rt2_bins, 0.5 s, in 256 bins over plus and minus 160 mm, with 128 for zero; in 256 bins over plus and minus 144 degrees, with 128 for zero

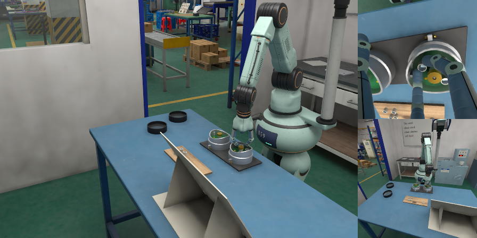R 329 92 76, -12 -13 -98, 62 76 -18, 66, tips 0 -89 145, 15 9 148, -15 9 148. Base. Camera 1201 1089 749, -44 -81 -39, -88 48 0

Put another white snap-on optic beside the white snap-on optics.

0 128 128 123 128 128 128 136 128 128 128 130 129 128 126 129 129 128 128 128
